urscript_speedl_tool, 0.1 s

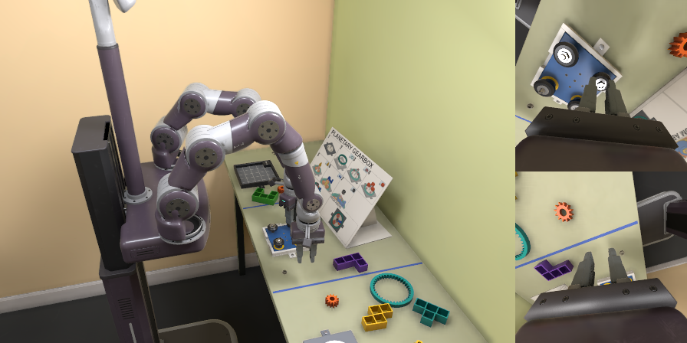R 129 919 986, -1 100 0, -100 -1 -6, 28. L 107 981 1253, -1 100 1, 72 0 69, 20. Base. Camera 1040, -1 52 85, 100 2 0

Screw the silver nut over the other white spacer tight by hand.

speedl(in_tool([0.000, 0.000, 0.000, 0.00, 0.00, 0.00]), a=5) # right
rq_move(179) # right
speedl(in_tool([-0.003, 0.002, -0.002, -0.01, 0.00, -2.09]), a=5) # left
rq_move(201) # left
set_base([0.000, 0.000, 0.00])
